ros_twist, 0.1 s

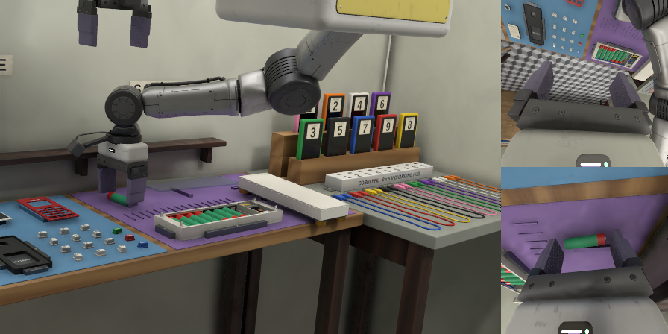R 524 -58 26, 0 0 -100, 100 3 0, 78. L 420 51 333, 0 0 -100, 0 -100 0, 94. Base. Camera -563 778 405, 65 -73 -22, -73 -68 9

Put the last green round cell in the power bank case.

right_twist: {linear: {x: 0.000, y: 0.000, z: 0.000}, angular: {x: 0.00, y: 0.00, z: 0.00}}
right_gripper: {position: 0.038}
left_twist: {linear: {x: 0.000, y: 0.000, z: 0.000}, angular: {x: 0.00, y: 0.00, z: 0.00}}
left_gripper: {position: 0.094}
cmd_vel: {linear: {x: 0.000, y: 0.000}, angular: {z: 0.00}}
